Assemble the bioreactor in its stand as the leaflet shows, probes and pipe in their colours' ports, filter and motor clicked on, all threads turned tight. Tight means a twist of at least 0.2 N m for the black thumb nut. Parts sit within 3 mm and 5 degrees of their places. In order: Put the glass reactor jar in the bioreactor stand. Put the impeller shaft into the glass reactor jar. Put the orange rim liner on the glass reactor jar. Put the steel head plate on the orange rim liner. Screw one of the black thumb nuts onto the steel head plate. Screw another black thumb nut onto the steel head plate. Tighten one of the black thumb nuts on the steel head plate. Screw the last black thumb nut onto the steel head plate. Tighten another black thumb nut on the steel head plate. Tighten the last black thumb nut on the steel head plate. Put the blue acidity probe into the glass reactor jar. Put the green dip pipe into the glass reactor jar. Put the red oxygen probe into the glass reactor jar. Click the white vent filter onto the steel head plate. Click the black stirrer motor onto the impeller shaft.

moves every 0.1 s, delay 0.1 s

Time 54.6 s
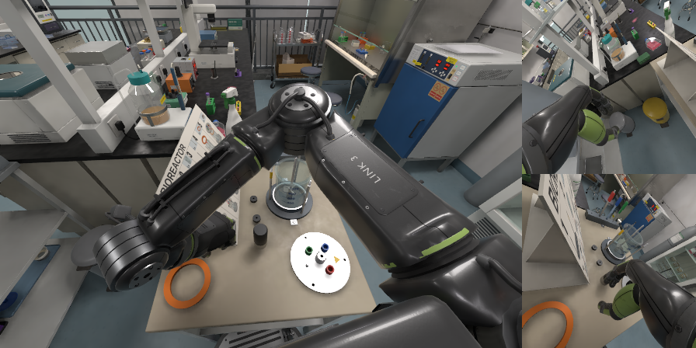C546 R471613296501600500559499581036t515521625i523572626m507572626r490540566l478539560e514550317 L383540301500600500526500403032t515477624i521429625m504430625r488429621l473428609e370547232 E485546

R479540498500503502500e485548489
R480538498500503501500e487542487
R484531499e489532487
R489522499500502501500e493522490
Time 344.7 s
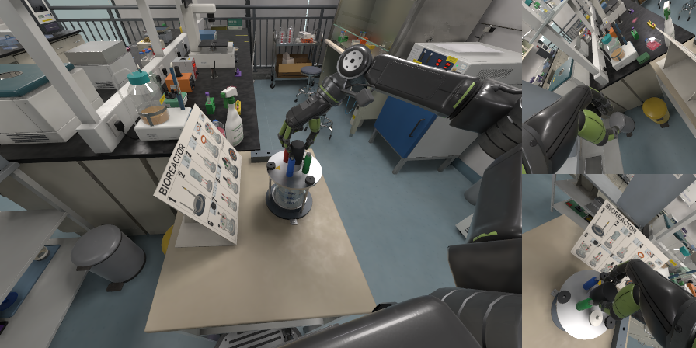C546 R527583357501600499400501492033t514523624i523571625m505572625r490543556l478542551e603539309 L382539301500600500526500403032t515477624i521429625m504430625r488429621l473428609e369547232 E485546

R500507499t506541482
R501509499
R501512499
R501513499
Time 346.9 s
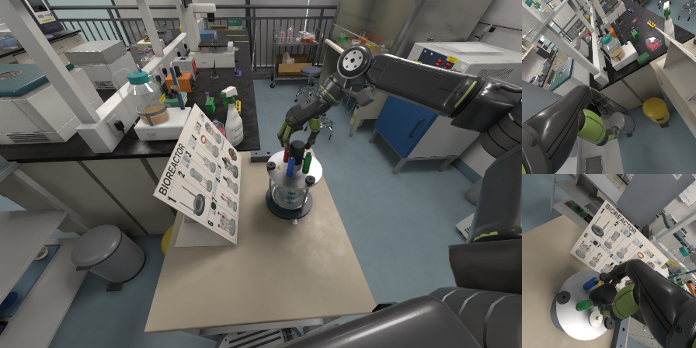C546 R527582357501600499400501492041t514518624i524574625m505575625r490543556l478542551e603538309 L383539301500600500526500403032t515477624i521429625m504430625r488429621l473428609e369547232 E485546

Rt501498500i500502500m501502500r500499503l500499504
Rt501501500m501499500r500498506l500499503
R501501500t500502500l501499506
Rr500500503
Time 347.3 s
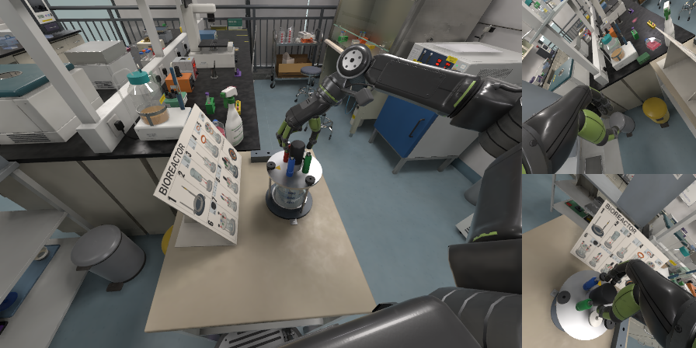C546 R527582357501600499400501492048t515515624i524578625m506578625r490541562l478540555e603538309 L382539301500600500526500403032t515477624i521429625m504430625r488429621l473428609e369547232 E485546

R501500499t500501500r500500502
Rr500500502
hold
hold
R501488499
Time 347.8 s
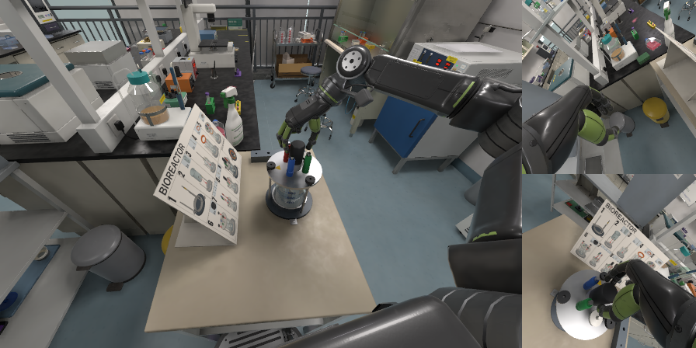C546 R527583357501600499400501492047t515516624i524577625m506578625r490541565l479539559e603539309 L382539301500600500526500403032t515477624i521429625m504430625r488429621l473428609e369547232 E485546

R502476498
R508470495
R517471492
R530477487e516496485
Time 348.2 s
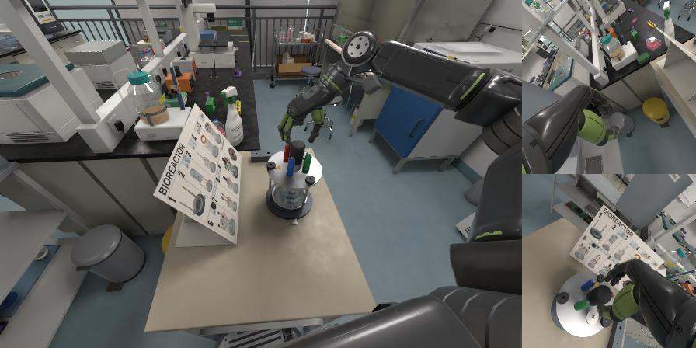C546 R529573356501600499400501492047t515516624i524577625m506578625r490541565l479539559e604536307 L382539301500600500526500403032t515477624i521429625m504430625r488429621l473428609e369547232 E485546

R539484483e522499479
R543488482
R541488483
R532490486
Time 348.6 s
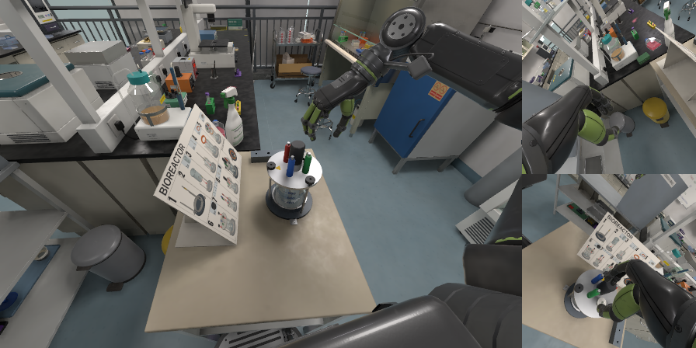C546 R545567350501600499400501492047t515516624i524577625m506578625r490541565l479539559e614538297 L382539301500600500526500403032t515477624i521429625m504430625r488429621l473428609e369547232 E485546

R522493490
R511496495
R503498498
hold
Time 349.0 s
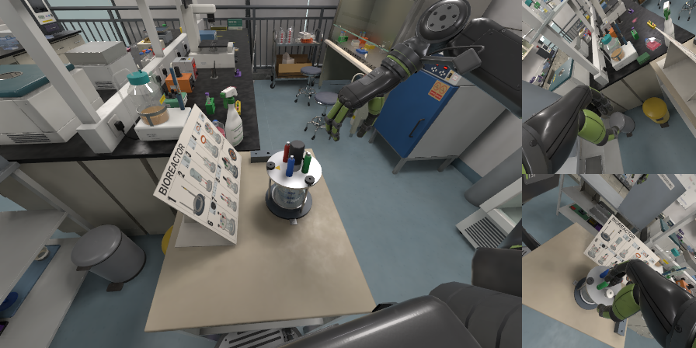C546 R553564346501600499400501492047t515516624i524577625m506578625r490541565l479539559e617539294 L382539301500600500526500403032t515477624i521429625m504430625r488429621l473428609e369547232 E485546

hold
hold
hold
hold
R500498498
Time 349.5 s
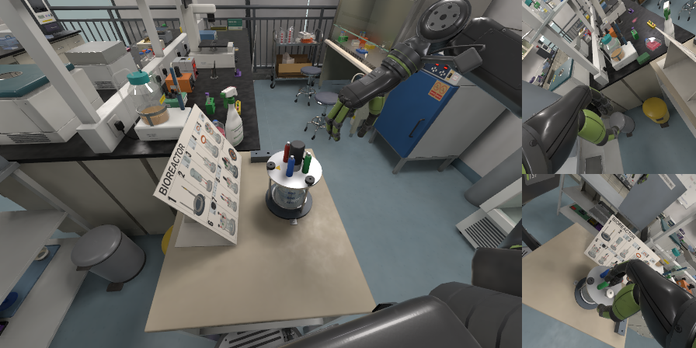C546 R553564346501600499400501492047t515516624i524577625m506578625r490541565l479539559e617539294 L382539301500600500526500403032t515477624i521429625m504430625r488429621l473428609e369547232 E485546

hold
hold
hold
hold
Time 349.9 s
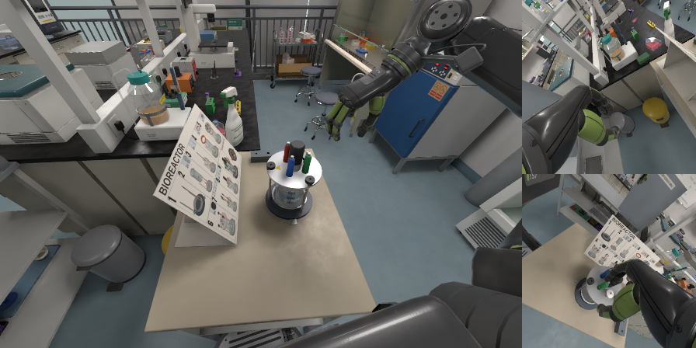C546 R553564346501600499400501492047t515516624i524577625m506578625r490541565l479539559e617539294 L382539301500600500526500403032t515477624i521429625m504430625r488429621l473428609e369547232 E485546

hold
hold
hold
hold
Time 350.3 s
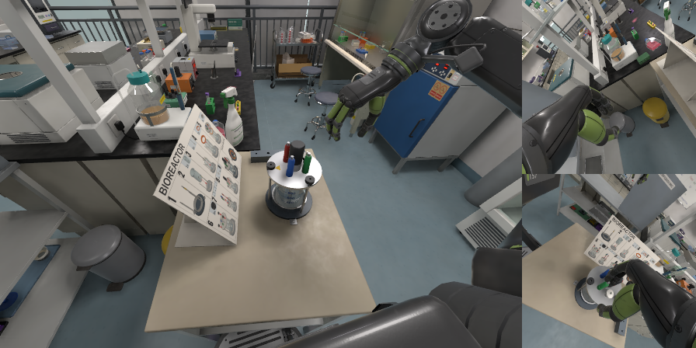C546 R553564346501600499400501492047t515516624i524577625m506578625r490541565l479539559e617539293 L382539301500600500526500403032t515477624i521429625m504430625r488429621l473428609e369547232 E485546

hold
hold
hold
hold
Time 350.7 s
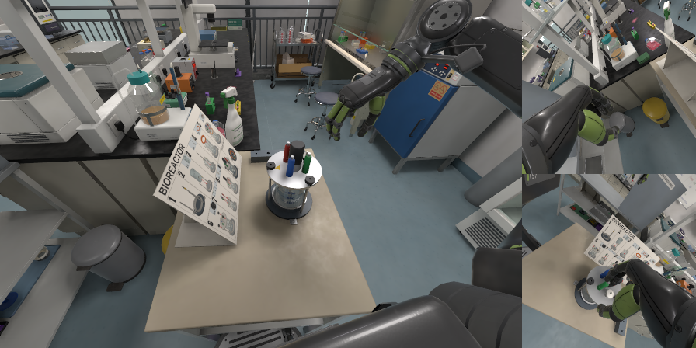C546 R553564346501600499400501492047t515516624i524577625m506578625r490541565l479539559e617539293 L382539301500600500526500403032t515477624i521429625m504430625r488429621l473428609e369547232 E485546

done
